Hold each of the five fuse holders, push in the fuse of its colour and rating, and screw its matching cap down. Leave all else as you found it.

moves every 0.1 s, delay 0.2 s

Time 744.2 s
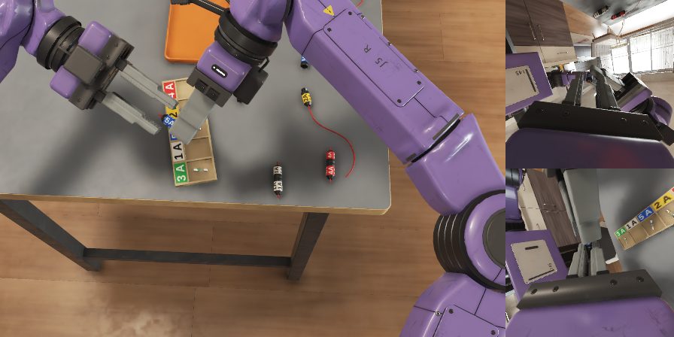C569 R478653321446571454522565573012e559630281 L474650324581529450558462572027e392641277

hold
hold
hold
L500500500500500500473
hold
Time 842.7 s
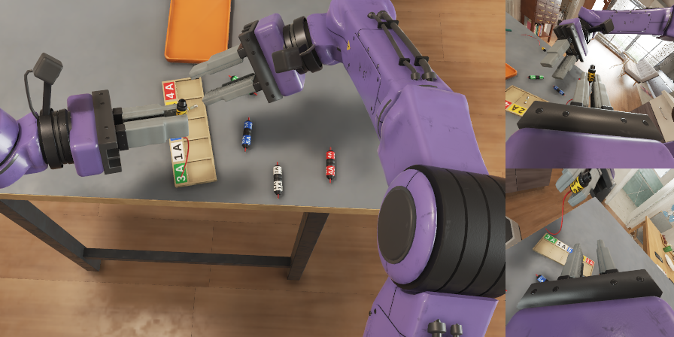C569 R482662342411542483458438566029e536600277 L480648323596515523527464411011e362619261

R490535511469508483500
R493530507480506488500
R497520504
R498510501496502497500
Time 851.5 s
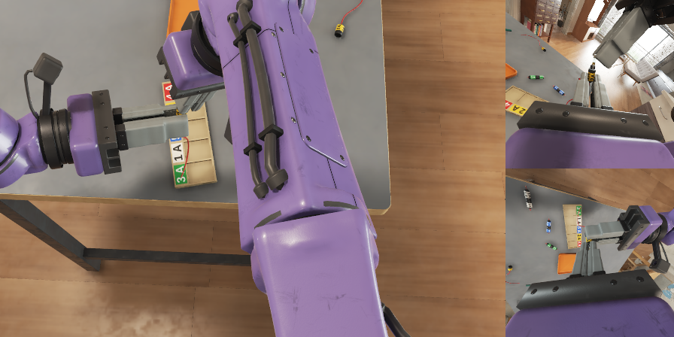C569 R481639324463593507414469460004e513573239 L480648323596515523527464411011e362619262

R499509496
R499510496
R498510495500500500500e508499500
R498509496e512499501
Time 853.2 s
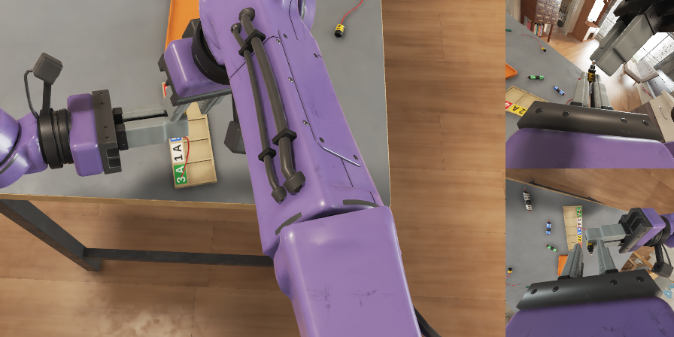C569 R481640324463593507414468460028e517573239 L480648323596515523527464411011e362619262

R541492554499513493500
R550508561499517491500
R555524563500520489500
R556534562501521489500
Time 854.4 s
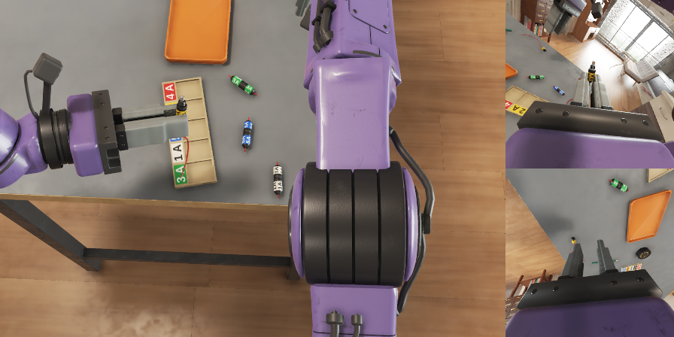C569 R524661373496598521401493512028e519599277 L480648323596515523527464411011e362619261

R527544528504511495500
R516534517
R508521508502503498500
hold
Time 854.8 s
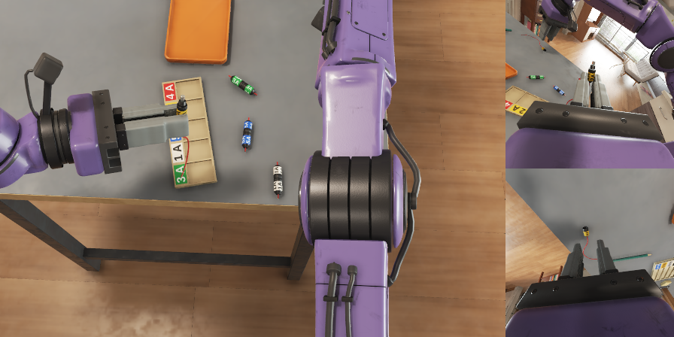C569 R535676385506597524404499528028e523618288 L480649323596515523527464411011e362619261

hold
hold
hold
hold
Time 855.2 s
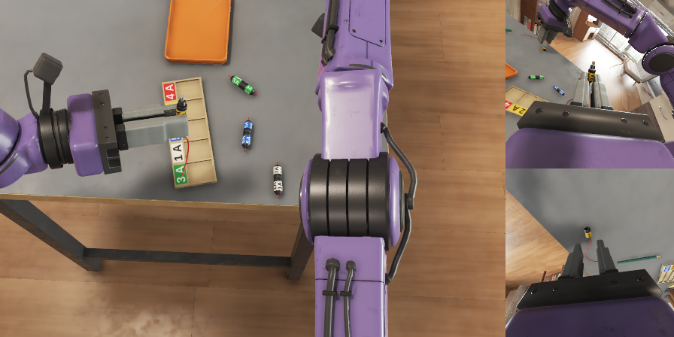C569 R536680386508597525404500529028e524623289 L480648323596515523527464411011e362619262

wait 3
R500504500501501500493
R500508501
R500513501
R500516500
R500517500
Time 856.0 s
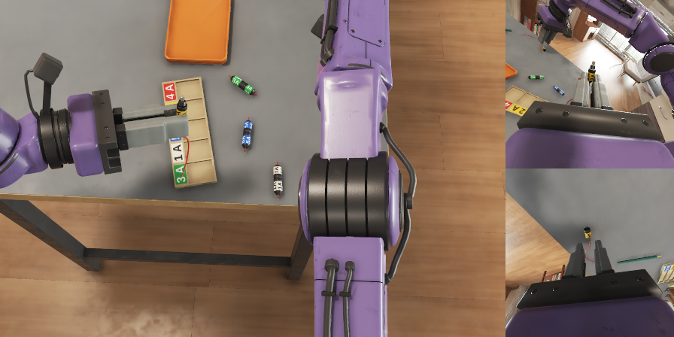C569 R536681386508596526405500530021e524623289 L480648323596515523527464411011e362619262

R500516500
R500514500
R500511500
R500507500
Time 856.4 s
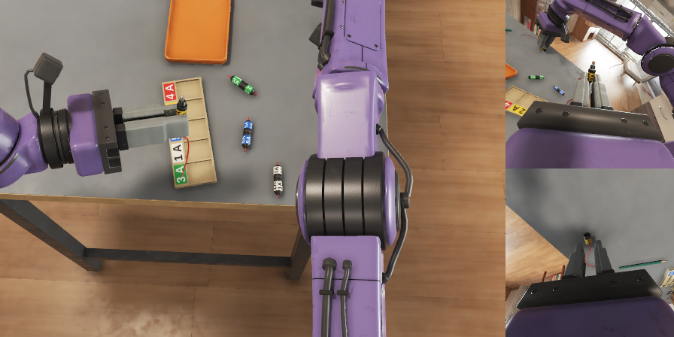C569 R536686387508596526405500530021e523624289 L480649323596515523527464411011e362619262

hold
hold
hold
R500500500500500500479
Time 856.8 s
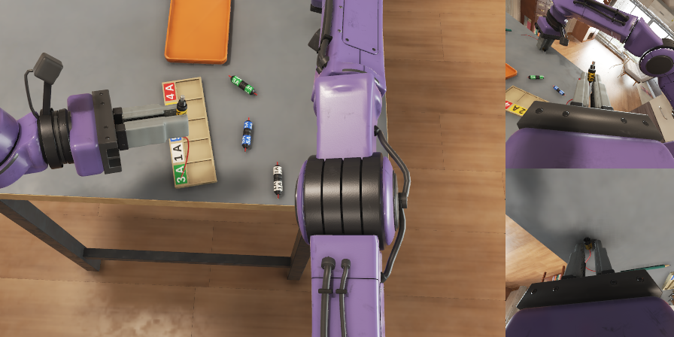C569 R536689387508596526405500530021e523625290 L480649323596515523527464411011e362619262

hold
hold
hold
hold
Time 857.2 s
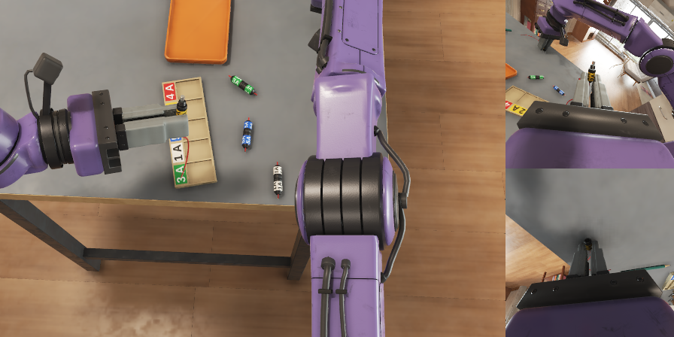C569 R536689387508596526405500530011e523625290 L480648323596515523527464411011e362619262

hold
R500489499
R500477499
R499458498500499501500
R497443496501499502500
R493430493504497504500e497458485
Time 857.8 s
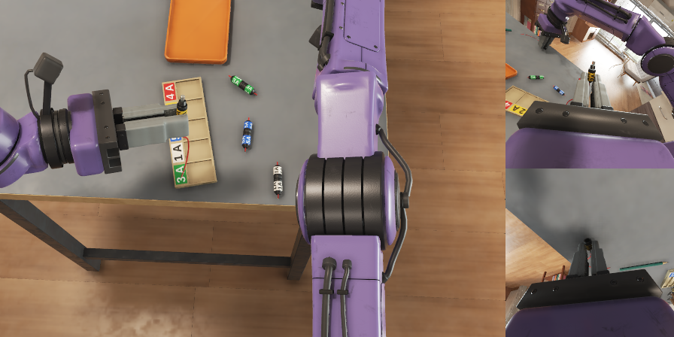C569 R536685387508596526405500530012e523624289 L480649323596515523527464411011e362619262

R487424488507494507500
R479422480511490511500
R471424472515487515500
R463431464520484519500
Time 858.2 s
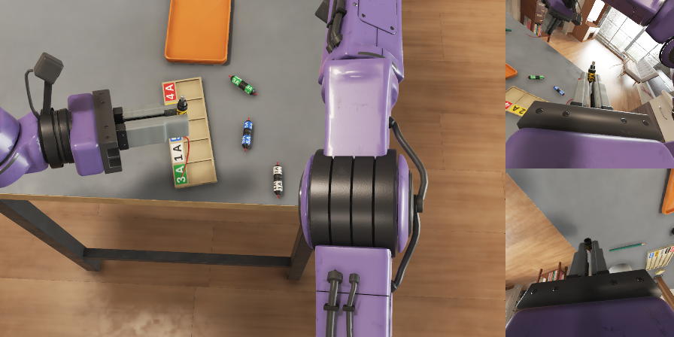C569 R535668385504595529404495527012e523613285 L480649323596515523527464411011e362619262

R457438458525481522500
R452447453529479524500
R449454451531479524500e552458424
R452465454529481522500
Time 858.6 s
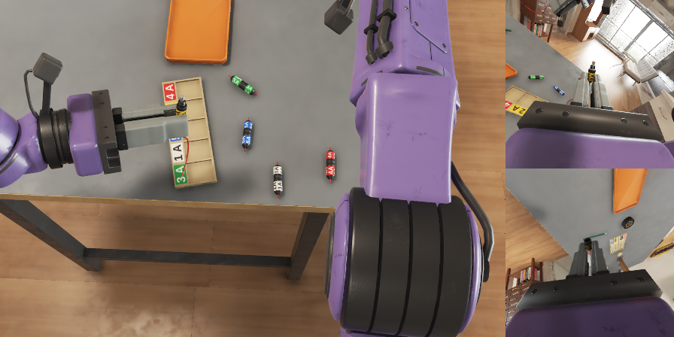C569 R523643374477584549405471505012e525588267 L480648323596515523527464411011e362619262

R458475460525484518500
R468486469518488513500e573513470
R476491478514491510500e579529484
R479492482514493509500e585546493
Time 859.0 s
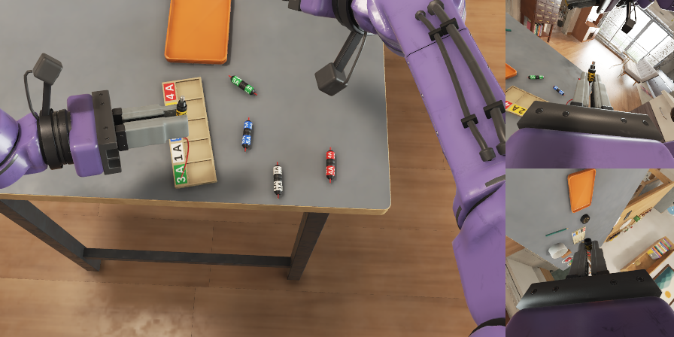C569 R509632360449558564415453475012e541577246 L480648323596515523527464411011e362619261

R479489481516493510500e577553496
R476488478518493511500e565554497
R474488475519492512500
R468492470521491513500
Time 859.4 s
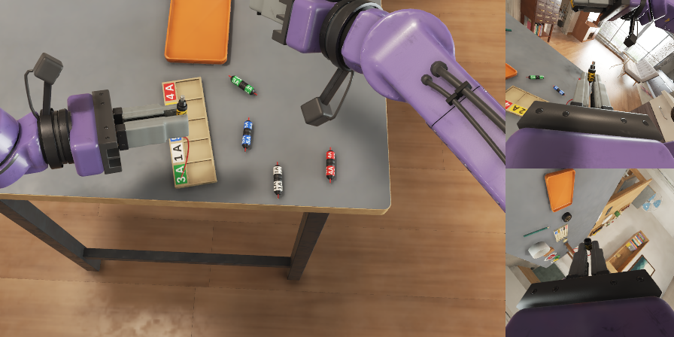C569 R502630353439542567423450461012e566588241 L480649323596515523527464411011e362619261

R462495464525490515500
R463497463525491515500
R471499467522493514500
R480501473518495511500
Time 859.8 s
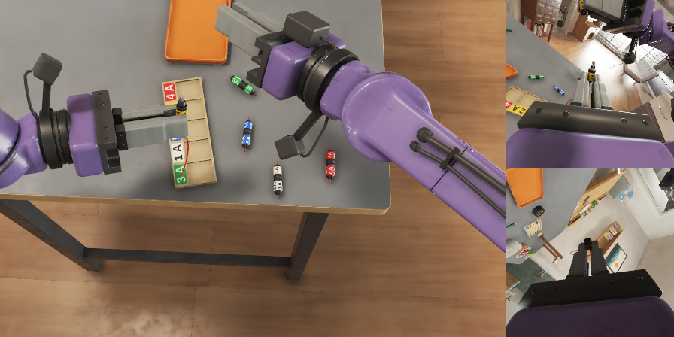C569 R493627345430521568433450445012e582606242 L480648323596515523527464411011e362619262

R484506477514496509500
R486512478512497507500
R487516480510498506500
R490519482
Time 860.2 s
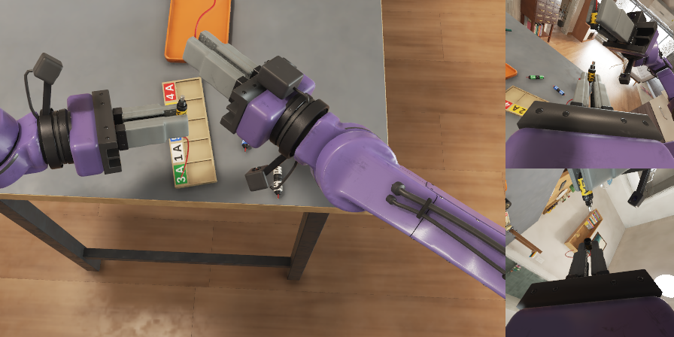C569 R483628335424495564444456430012e590629246 L480648323596515523527464411011e362619262

R492516487
R495510492502499501500
hold
hold
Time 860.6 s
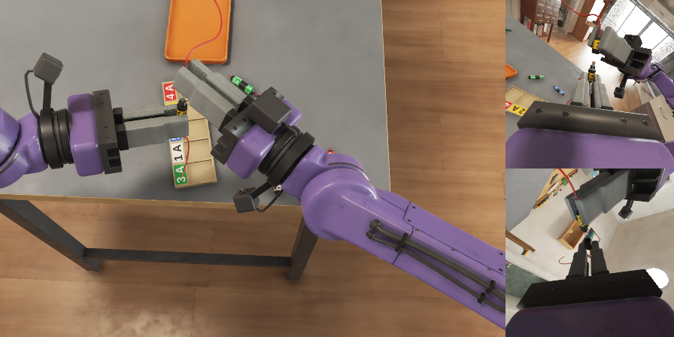C569 R481633330423487563447459426011e591639246 L480648323596515523527464411011e362619262

hold
hold
hold
hold
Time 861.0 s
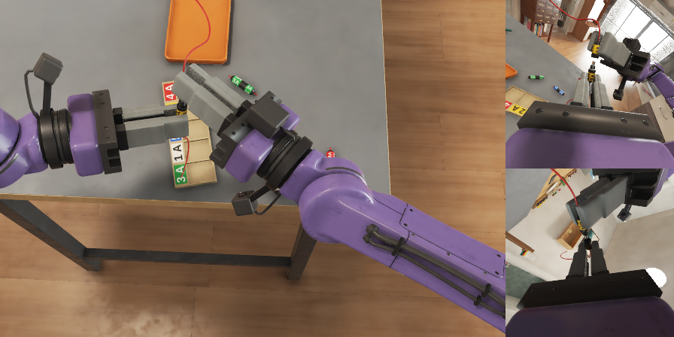C569 R480634329423486562447459426011e591639246 L480649323596515523527464411011e362619262

hold
hold
hold
hold
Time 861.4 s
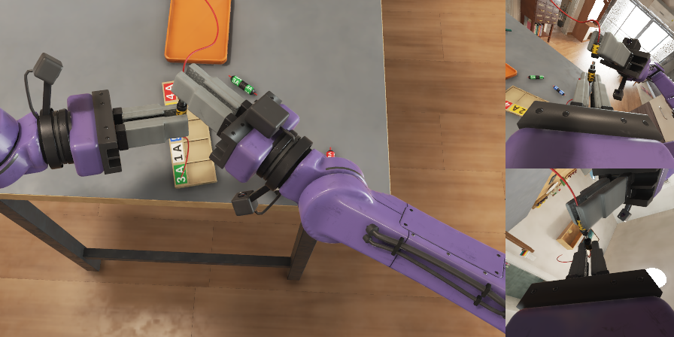C569 R480634329423486562447459426011e591639246 L480649323596515523527464411011e362619262

hold
hold
hold
hold
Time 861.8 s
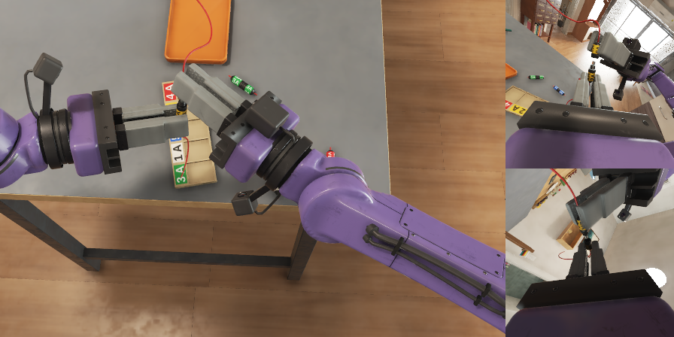C569 R480634329423486562447459426011e591639246 L480648323596515523527464411011e362619262

hold
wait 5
R500502499500500499500
R500504498499499498500
R500505498
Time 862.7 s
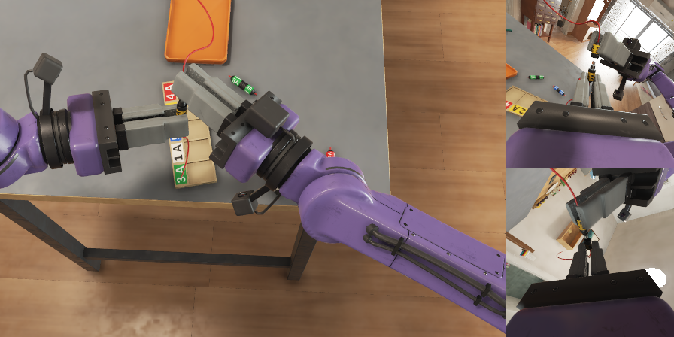C569 R480634329423486562447459426011e591639246 L480648323596515523527464411011e362619262

R499506497
R499506497
R499506497
R499505498
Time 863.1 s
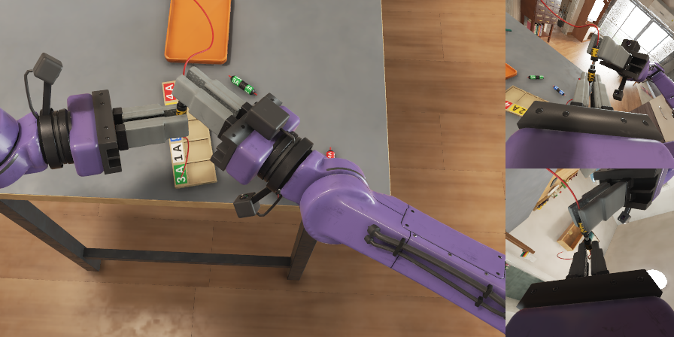C569 R480635329422488562447459425011e591639246 L480648323596515523527464411011e362619262

R499505498
R499504498
R499504498
hold
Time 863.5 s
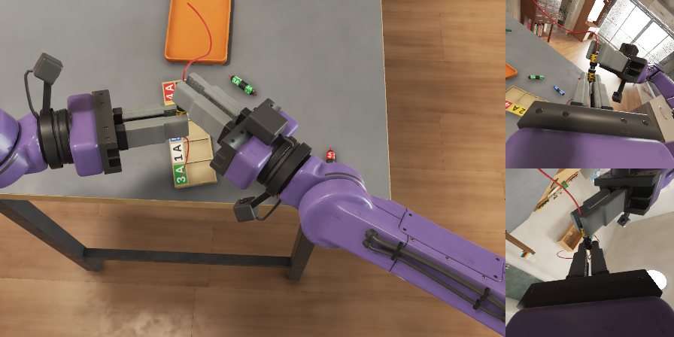C569 R480637328422488562447459425011e591640246 L480648323596515523527464411011e362619262

hold
hold
hold
hold
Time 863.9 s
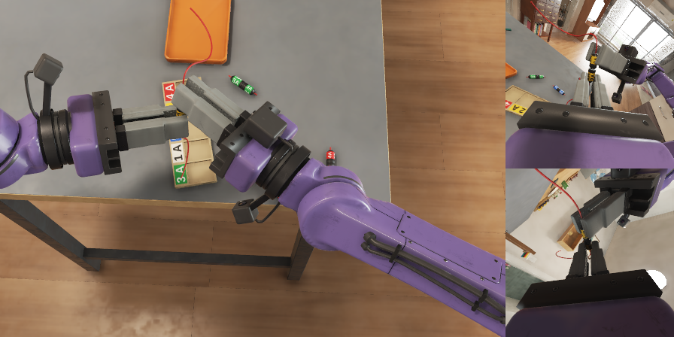C569 R480638328422488562447459426011e591640246 L480649323596515523527464411011e362619262

hold
hold
hold
hold
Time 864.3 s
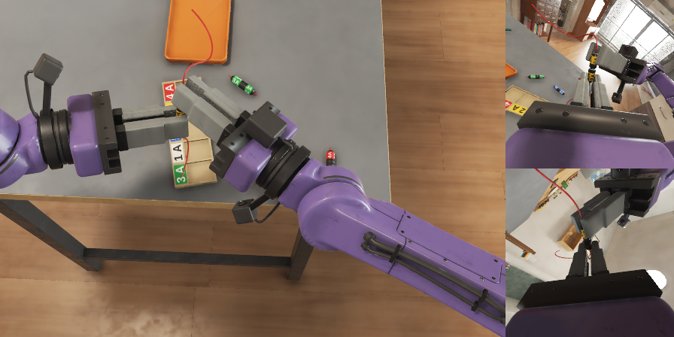C569 R480638328422488562447459426011e591640246 L480649323596515523527464411011e362619261

R500502499500500499510
hold
hold
R500500501497498496500
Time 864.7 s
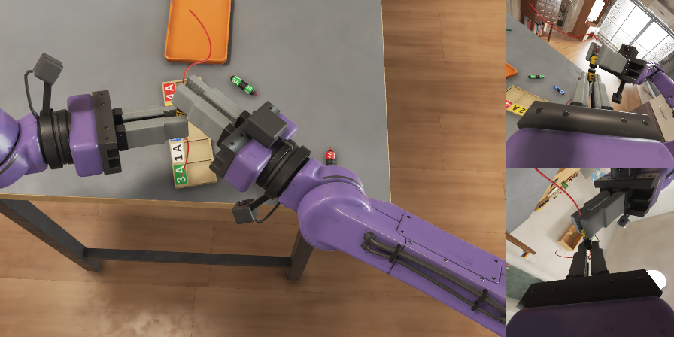C569 R480638328422488562447459426022e591640246 L480648323596515523527464411011e362619261

R500501501494495491500
R499501500491493488500
R498500498490492487500
R498500498491492487500
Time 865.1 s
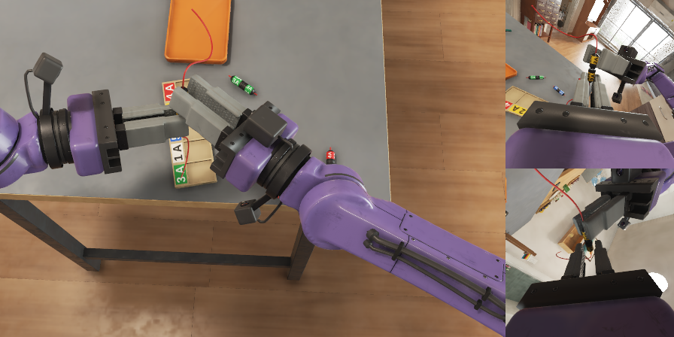C569 R480638328421492561447459426021e591639245 L480648323596515523527464411011e362619262

R500500500491493487500
R501500501491493487500e493463498
R502500501489492485500
R501502500485489479500
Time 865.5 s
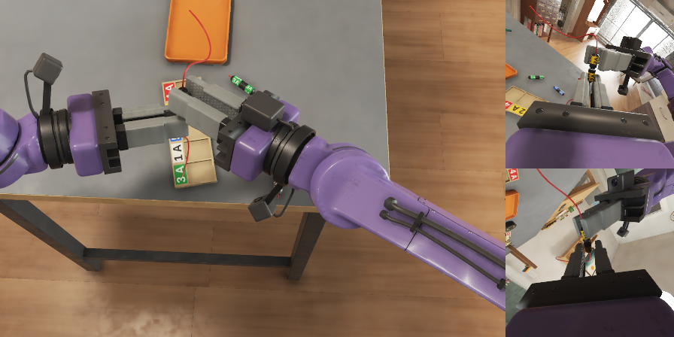C569 R479639327416509553448459425021e590629245 L480648323596515523527464411011e362619262

R501502500481486472500
R500503499477483467500
R500502499476482465500
R499502498475481465500
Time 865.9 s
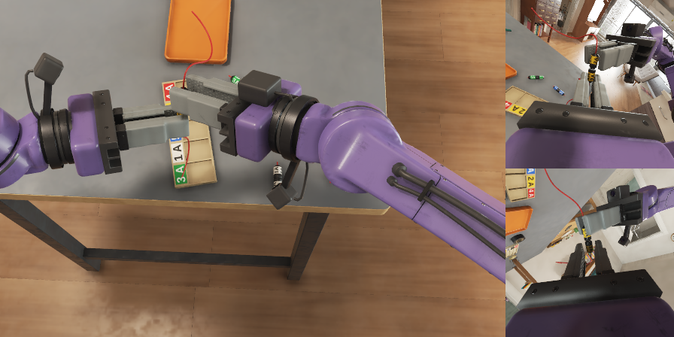C569 R480639327415533541448459425021e585615246 L480648323596515523527464411011e362619262

R499501497475481465500
R499501497475481465500
R499502497475480465500
R499502497475480465500
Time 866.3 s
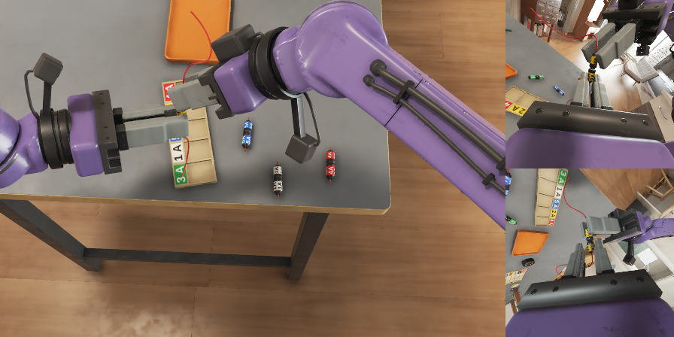C569 R480640327430570511447459426021e569598254 L480648323596515523527464411011e362619262

R499503498476481466500
R499502498478482469500
R499502499483479476497
R499502499493466493500
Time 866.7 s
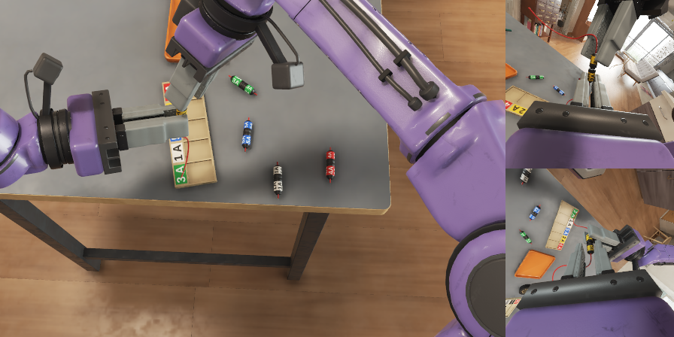C569 R480640326462590478447459426021e544592267 L480648323596515523527464411011e362619262

R500503499502452509500
R501503499506441522500
R501501499508437527500
R500500500508436529500
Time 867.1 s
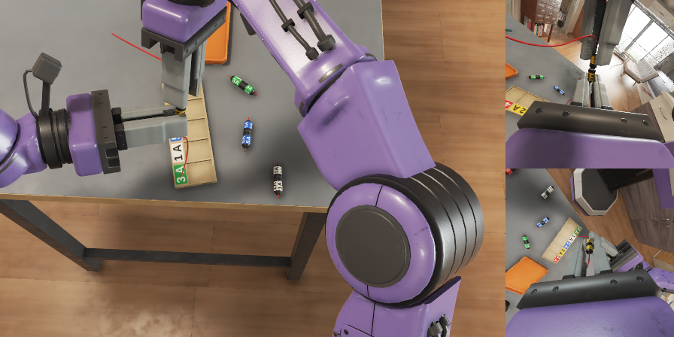C569 R480640326486591460458458419018e528597275 L480649323596515523527464411011e362619261

R499500501509436529500
R500500501509436529500
R500500500509436529500e512521511
R501500500509436530500
